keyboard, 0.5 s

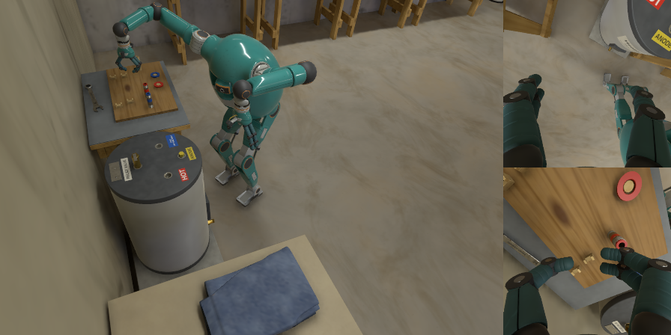R -637 1048 1703, -1 100 0, 99 1 -13, 35, tips 0 -27 129, 12 25 131, -12 25 131. L -11 972 1093, 0 100 0, -71 0 70, 126, tips 0 75 145, 12 -74 147, -12 -74 147. Base. Camera 2001, 2 73 69, 100 -3 0

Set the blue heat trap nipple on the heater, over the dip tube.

B 20 38 -2.1
